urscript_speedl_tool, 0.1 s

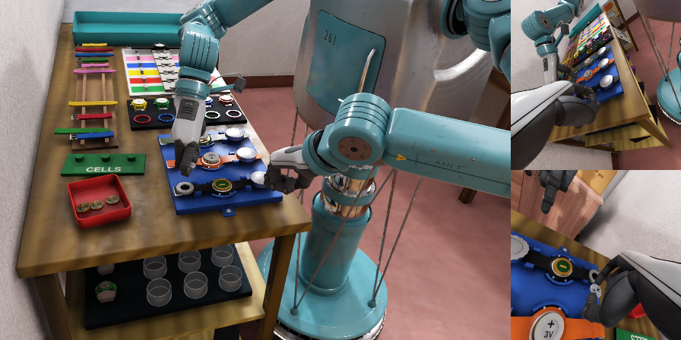R -80 456 635, 0 100 0, -14 0 -99, 10, tips 18 29 106, 18 64 108, 6 44 63. L 99 424 516, 1 100 -1, 66 -2 -75, 0, tips 33 -78 94, 29 -109 121, 5 -40 64. Base. Camera 1297, 6 57 82, 99 -11 0

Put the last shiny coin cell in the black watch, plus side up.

speedl(in_tool([0.156, 0.041, 0.004, 0.02, 0.06, -0.56]), a=5) # right
rq_move(255) # right
set_thumb([0.000, 0.000, 0.000]) # right
set_index([0.000, 0.000, 0.000]) # right
set_middle([0.000, 0.000, 0.000]) # right
speedl(in_tool([0.000, 0.000, 0.000, 0.00, 0.00, 0.00]), a=5) # left
rq_move(255) # left
set_thumb([0.000, 0.000, 0.000]) # left
set_index([0.000, 0.000, 0.000]) # left
set_middle([0.000, 0.000, 0.000]) # left
set_base([0.000, 0.000, 0.00])
